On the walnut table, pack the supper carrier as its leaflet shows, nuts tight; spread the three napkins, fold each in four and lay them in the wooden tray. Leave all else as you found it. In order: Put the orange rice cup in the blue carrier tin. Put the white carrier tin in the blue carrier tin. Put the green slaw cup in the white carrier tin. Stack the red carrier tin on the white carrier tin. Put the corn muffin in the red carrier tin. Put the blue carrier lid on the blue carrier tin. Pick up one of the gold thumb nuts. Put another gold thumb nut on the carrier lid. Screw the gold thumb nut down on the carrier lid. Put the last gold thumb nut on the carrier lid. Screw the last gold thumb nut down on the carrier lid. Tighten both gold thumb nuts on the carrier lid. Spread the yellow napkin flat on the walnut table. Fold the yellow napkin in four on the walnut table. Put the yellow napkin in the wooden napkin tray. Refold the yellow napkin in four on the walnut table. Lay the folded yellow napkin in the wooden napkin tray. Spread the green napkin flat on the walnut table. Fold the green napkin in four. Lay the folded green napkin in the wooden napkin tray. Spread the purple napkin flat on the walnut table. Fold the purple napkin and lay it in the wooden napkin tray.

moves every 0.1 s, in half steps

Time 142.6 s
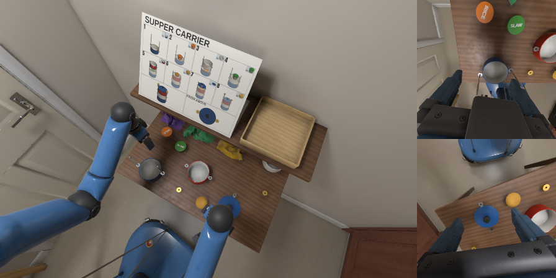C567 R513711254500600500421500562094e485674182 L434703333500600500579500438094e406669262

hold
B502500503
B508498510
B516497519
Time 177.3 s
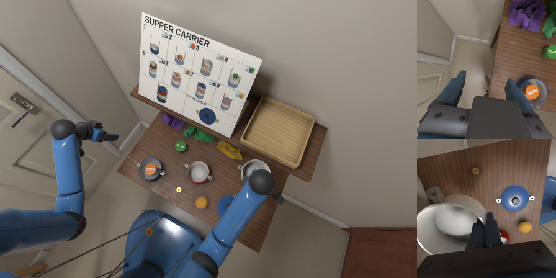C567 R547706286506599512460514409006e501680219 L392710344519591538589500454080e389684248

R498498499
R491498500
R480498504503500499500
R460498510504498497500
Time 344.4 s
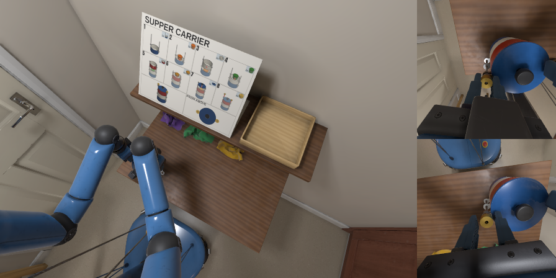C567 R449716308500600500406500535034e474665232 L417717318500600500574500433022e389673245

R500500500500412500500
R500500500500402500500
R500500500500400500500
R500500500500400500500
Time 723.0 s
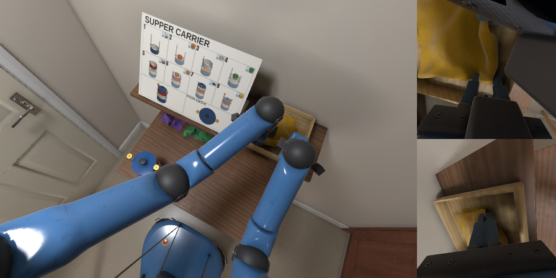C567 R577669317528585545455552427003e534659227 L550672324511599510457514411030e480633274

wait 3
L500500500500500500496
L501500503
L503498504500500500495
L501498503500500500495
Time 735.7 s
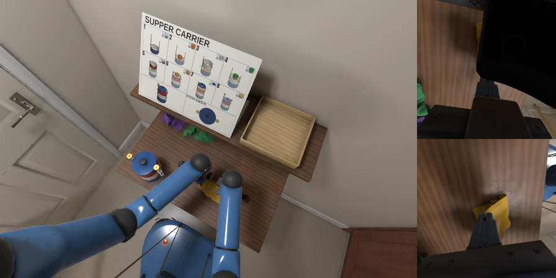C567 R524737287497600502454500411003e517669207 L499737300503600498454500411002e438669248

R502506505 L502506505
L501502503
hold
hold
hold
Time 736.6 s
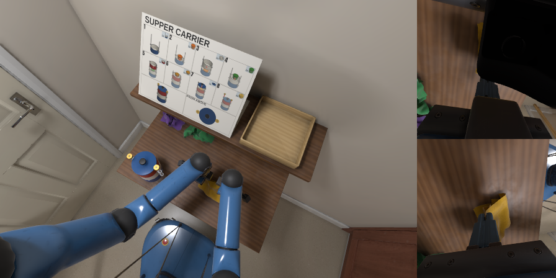C567 R524735287497600502454500411003e517669207 L499735300504600498454500411002e438669248

R494466489 L494468489
R493462486 L493462486
R493462486 L493460486
R492462485 L493462486
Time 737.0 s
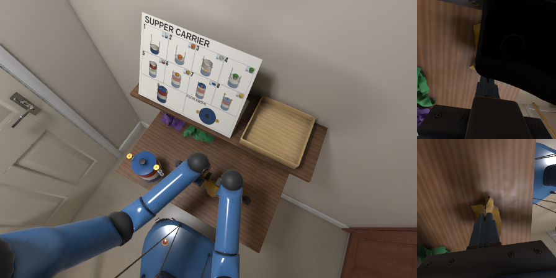C567 R523728285497600502454500411003e517670204 L498728298504600498454500411002e436670246

R491466482 L491466482
R488470479 L487470476
R480478467 L480478467
R475486453 L475488455
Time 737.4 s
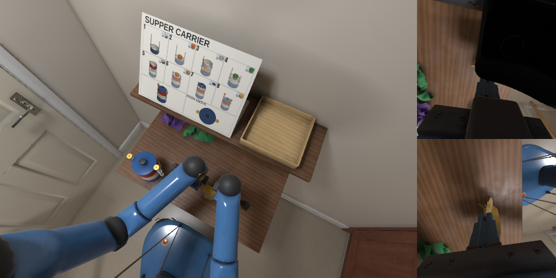C567 R519721278497600502454500411003e516671199 L494721291504600498454500411002e432671242

R472494443 L472496443
R468500436 L468500436
R466502436 L466500436
R465502437 L468502436
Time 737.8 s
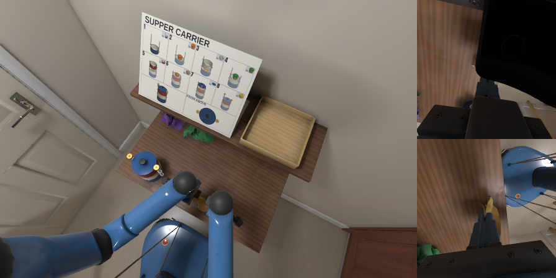C567 R512721264497600502454501411003e514673186 L487721277504600499454500411002e422673233

R465502437 L468502436
R466502436 L466502436
R468502436 L466504436
R467504438 L467506438
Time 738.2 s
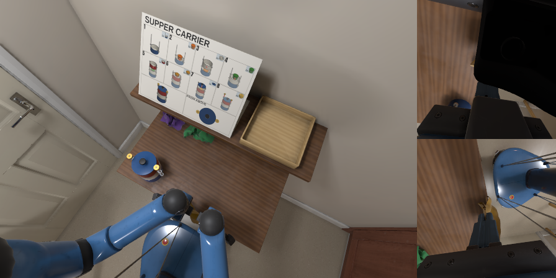C567 R505722250497600502454501411003e515672172 L480722263503600499454500411002e410672226

R472510447 L473508450
R479516459 L478514461
R489524477 L488524474
R494532489 L494532489
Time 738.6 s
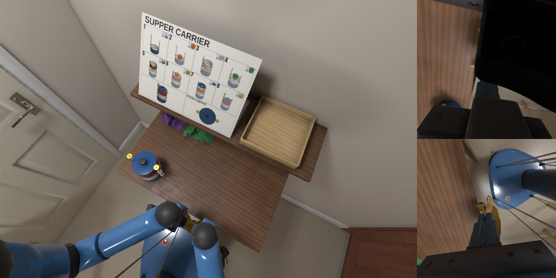C567 R501726243497600502454500411003e518671164 L476726255503600498454500411002e402671223

R497536496 L499536497
R500536500 L500536500
R504530506 L502532505
R507524512503500499500 L506524511503500499500
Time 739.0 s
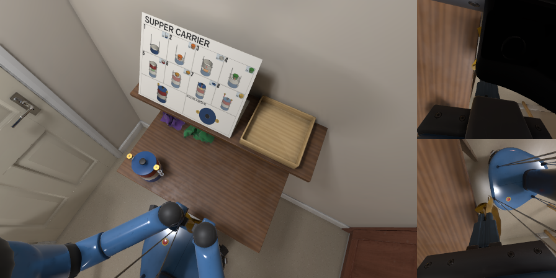C567 R501733243497600502454500411003e518671164 L476733256503600498454500411002e402671223

R510518520504500497500 L512516521505500498500
R513510528506500496500 L516510527506500496500
R518506533506500496500 L518506533506500496500
R520504533506500496500 L517504534508500497500
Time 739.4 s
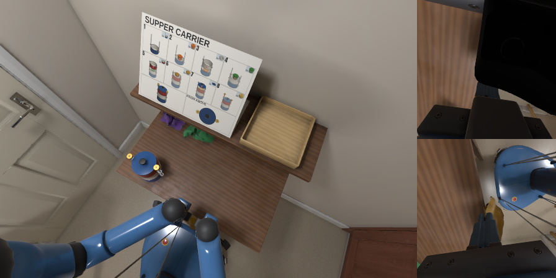C567 R504736250499600506454505412003e517672167 L479736262506600503454505411002e405672224

R519502535508500497500 L517504534509500495500
R518504533509500495500 L517504534507500494500
R517504534509500495500 L519504535509500495500
R517504534509500495500 L519504535509500495500
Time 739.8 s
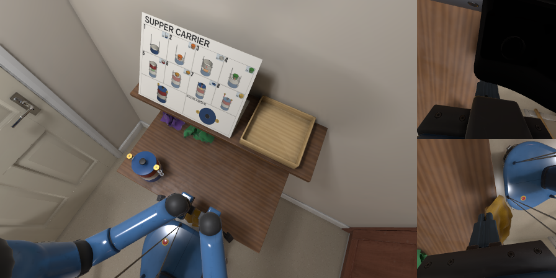C567 R508737257502599512454512412003e516672171 L484737270509599509454512412002e409672225

R518508533510500493500 L518506533511500496500
R518510533512500493500 L518508533511500494500
R518512533515500492500 L518512533515500492500
R518512533517500492500 L516514532518500491500
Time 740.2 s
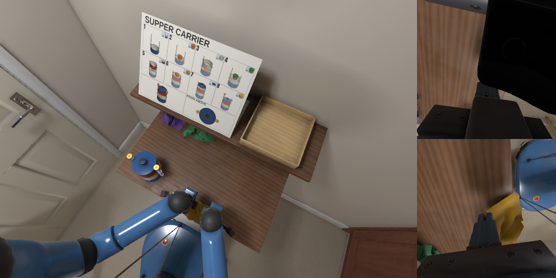C567 R512739264507598520455521413003e515673173 L487739277513598517455521413002e411673226

R516514532518500491500 L516516532518500491500
R516516532518500491500 L516516532518500491500
R516516532518500491500 L516514532518500491500
R517514530518500491500 L517514530518500491500
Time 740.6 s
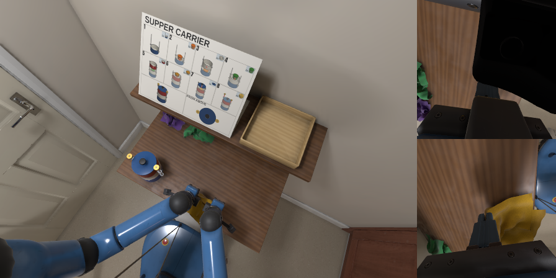C567 R516743272514593534457537418003e515673174 L491743285520593531457537418002e412673227

R517514530518500491500 L518514533518500491500
R516516532518500491500 L516516532518500491500
R516516532518500491500 L515516529518500491500
R515514529518500491500 L515514529518500491500
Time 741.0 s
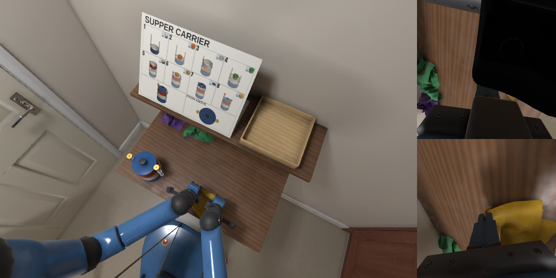C567 R519746278520587544460549422003e515673175 L494746291526587541460549423002e413673227

R514512526518500491500 L513512528518500491500
R513512524517500492500 L512510526518498491500
R514512522517500492500 L511510523517498492500
R512510521518500491500 L512512521517500492500
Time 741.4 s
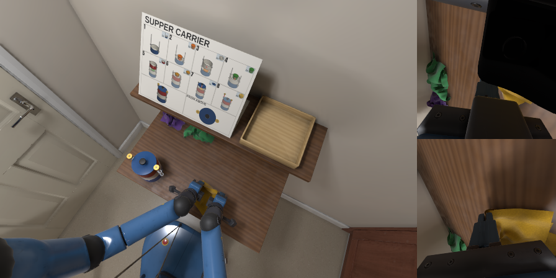C567 R523749284526578557464562431003e515673177 L498749297532578554464562430002e415673229

R512510521516500490500 L512512521515500492500
R512510521515500492500 L510510522515500492500
R510510520514500493500 L509508519515500492500
R507508514511500494500 L508508515512500493500
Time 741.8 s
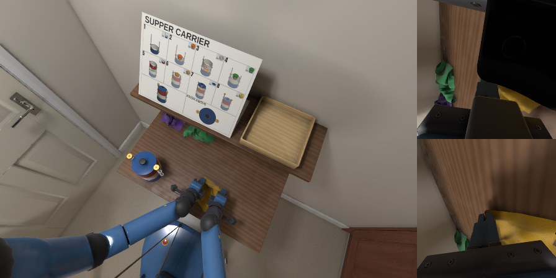C567 R525751288530571564467571437003e515673180 L500751301536571561468571437002e417673230

R504504511509500495500 L507506510509500495500
R504502506 L504504506505500498500
R501502503503500499500
hold
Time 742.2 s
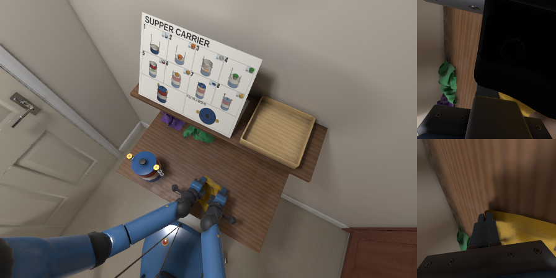C567 R525752290531567567469574441003e514673182 L501752303538567564469574440002e419673231

hold
R500498500
hold
hold
R502494501497500501500 L499494502497500501500
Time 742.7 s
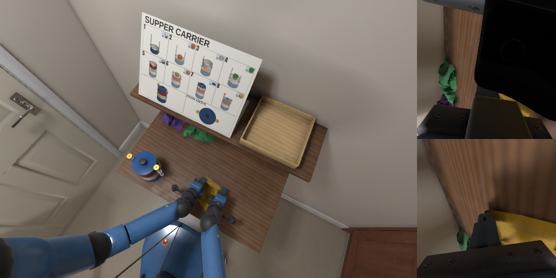C567 R525752290531567567469574441003e514673182 L501752303537567564469574440002e419673231

R502486501495500502500 L501486503495500502500
R502476501491500505500 L501476503491500505500
R503466504486500507500 L501464503488500507500
R502458505483500508500 L501458503484500510500
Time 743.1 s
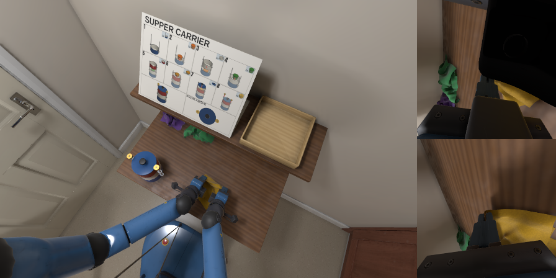C567 R526747290529573562466569435003e515673181 L501747303535572559467569436002e418673230

R500454504482500509500 L503454504482500509500
R501452503482500511500 L503454504481500509500
R503454504482500509500 L503454504481500509500
R503454504482500509500 L503454504482500509500
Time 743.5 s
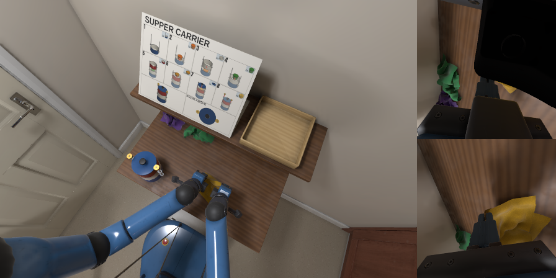C567 R526737291523582552462557427003e514673182 L501737304530582548463557427002e419673231

R500454504480500510500 L503454504482500511500
R500454504481500509500 L501454503482500511500
R503454504482500509500 L502454505482500509500
R504458506482500509500 L504458506482500509500
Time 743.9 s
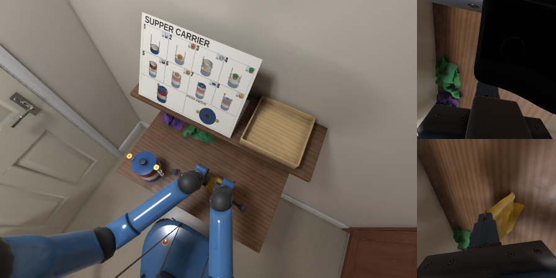C567 R526728292518589541459545421003e515673189 L501728304524589538459545421002e424673235

R507464510483500508500 L504464511485500508500
R509474518489500506500 L509474518489500506500
R511486523492502503500 L513486524491500505500
R515494529495502502500 L513494528
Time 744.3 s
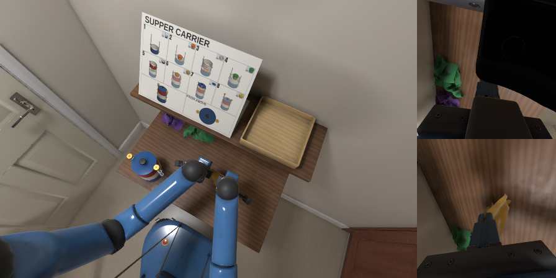C567 R528721295513594532457534416003e515672198 L503721307519594528457534417002e431672241

R516498532496500503500 L514498531497500501500
R517502530 L517500530497500501500
R514504526 L514502526
R509508518498500499500 L509508518499500502500
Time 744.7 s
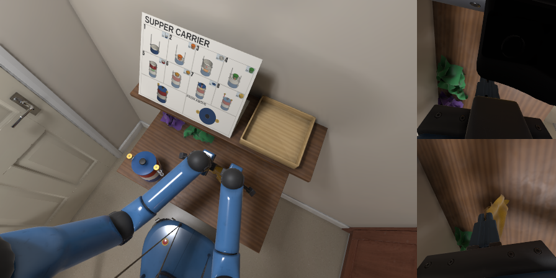C567 R531721301511595529456531416003e517670205 L506721314518595526456531416002e436670247

R505512509 L505514509
R501516503 L501516503
R496518494502500501500 L498516495501500498500
R493516486503500499500 L493516486503500499500
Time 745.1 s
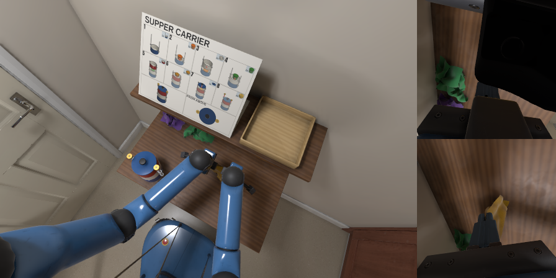C567 R532725303512595529456531416003e517670206 L507725316518595526456531416002e437669247

R491512482505500498500 L491512482504500497500
R488510479 L488510479504500497500
R489510477504500497500 L487512476504500497500
R489510477505500498500 L489510477505500498500
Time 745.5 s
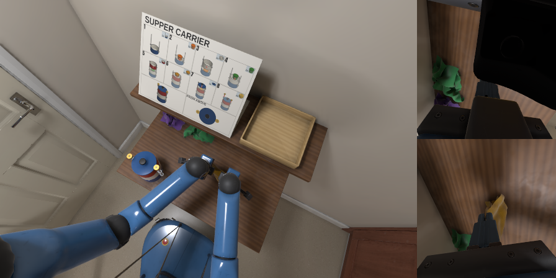C567 R530727299513594532457534417003e516671200 L505728311519594529457534417002e433671243

R489512477505500498500 L488510479505500498500
R488514479505500498500 L490514480506500496500
R488516479506500496500 L489518477506500496500
R490518480506500496500 L490520478506500496500
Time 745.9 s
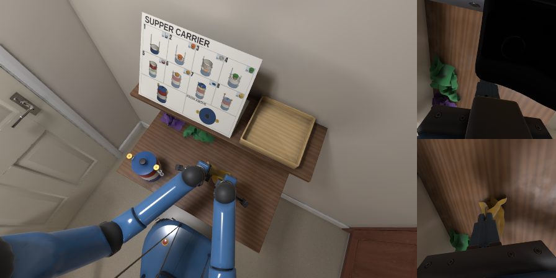C567 R527731294515592536457539418003e515672193 L502731306521592533457539418002e427672238

R490522480507500494500 L490522480506500496500
R488524479509500495500 L488524479509500495500
R489526477509500495500 L489524477510500493500
R488526474511500496500 L488526474510500493500
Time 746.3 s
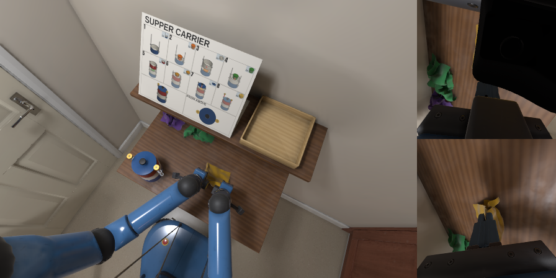C567 R525736289518589541459545421003e514673186 L500736302525589538459545421002e421673233

R486526474511500494500 L486528474511500496500
R486526474511500494500 L486528474511500496500
R486528474511500496500 L488526474510500493500
R486528474509500495500 L486528474510500493500
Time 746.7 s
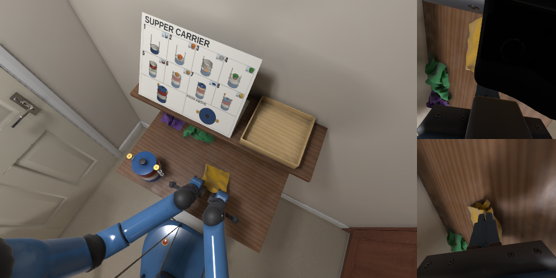C567 R522742283522585549461553425003e515673177 L497742296528585545461553425002e415673229

R486528474510500493500 L486528474511500494500
R488528474511498494500 L487528476511500494500
R489526477511498496500 L487526476509500495500
R489524477508500497500 L488524479506500496500
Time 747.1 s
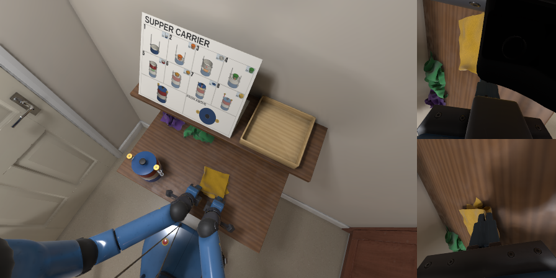C567 R519748278524580554463560429003e516672172 L494748291531580551463560429002e410672226

R489520482506500496500 L491520482506500496500
R492518485 L492518485
R495514487503500499500 L493516486504500497500
R495510491 L495510491
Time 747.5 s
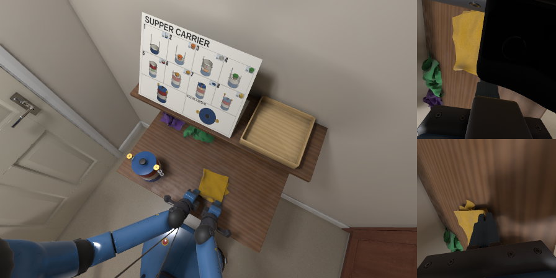C567 R517752274526577558464563431003e517672170 L492752287533577555465564431002e407672226

R496506494501500498500 L498506495
L499502497
hold
L500500500502500501500
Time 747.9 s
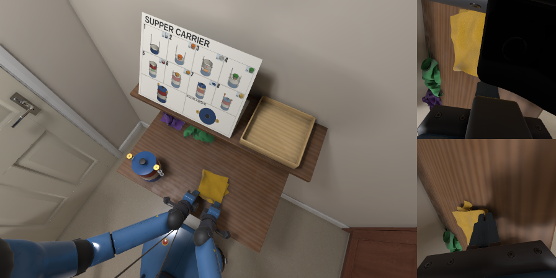C567 R517753273527577558465564432003e517672170 L492753286533577555465564431002e407672226

hold
hold
R500500500
R500500500502500501510 L500498500500500500510
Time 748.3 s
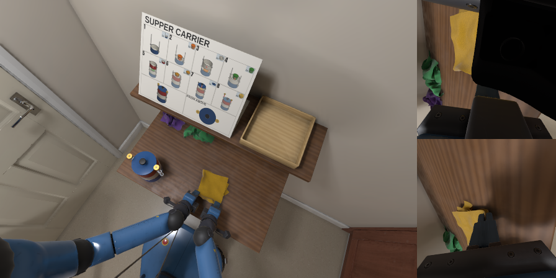C567 R517753273527577558465564432003e517672170 L492753286533576555465564432002e407672226

R500500500500500500509
R500500500500500500500
hold
hold
